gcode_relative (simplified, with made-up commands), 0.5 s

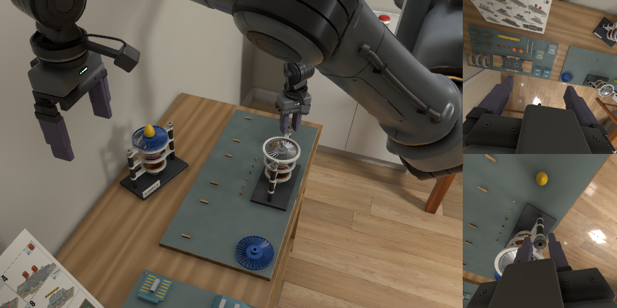R 326 -278 193, 1 1 -100, -76 -65 -1, 31. L 541 374 625, 0 0 -100, 0 -100 0, 94. Base. Camera 180 779 1042, 22 -70 -68, -95 -32 3

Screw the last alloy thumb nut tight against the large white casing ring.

T1 G91 G1 X-0.3 Y-0.1 Z-0.1 A-0.1 B0.0 C-43.0 S0.0
